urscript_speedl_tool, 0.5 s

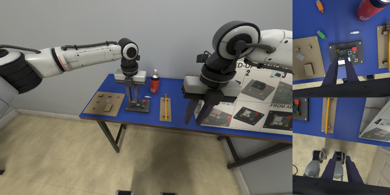R 168 322 203, -1 100 -8, 99 0 -13, 30. L -68 394 377, -1 100 0, 99 1 -13, 22. Base. Head 2 45. Camera 1253, 0 71 71, 100 0 0

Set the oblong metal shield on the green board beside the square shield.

speedl(in_tool([0.000, 0.000, 0.000, 0.00, 0.00, 0.00]), a=5) # right
rq_move(196) # right
speedl(in_tool([-0.002, 0.004, 0.020, -0.01, 0.00, 0.00]), a=5) # left
rq_move(217) # left
set_base([0.000, 0.000, 0.000])
set_head([0.00, 0.00])
